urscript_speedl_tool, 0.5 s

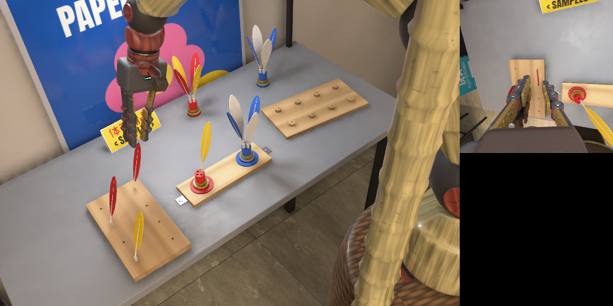R -255 696 790, -24 96 -17, 78 29 56, 22. Base. Camera 873, -5 70 72, 100 7 0

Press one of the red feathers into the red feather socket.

speedl(in_tool([0.002, -0.001, 0.081, 0.00, 0.00, 0.00]), a=5)
rq_move(213)
set_base([0.000, 0.000, 0.000])
